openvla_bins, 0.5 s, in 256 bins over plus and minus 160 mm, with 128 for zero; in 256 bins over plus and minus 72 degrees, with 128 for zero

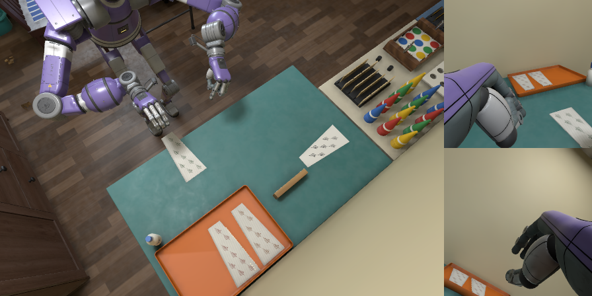R -204 -87 929, 52 84 18, 28 4 -96, 27, tips 15 26 125, 21 67 125, 4 68 125, -13 68 121. L -37 -191 964, -28 78 56, -56 -61 56, 0, tips 21 -44 80, 18 -48 124, 7 -44 74, -10 -40 66. Base. Camera 1021, 1 -36 -93

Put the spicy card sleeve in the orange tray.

128 128 128 128 128 128 71 128 128 128 128 128 128 128 128 128 128 128 128 128 128 128 128 128 128 0 128 128 128 128 128 128 128 128 128 128 128 128 71 121 128
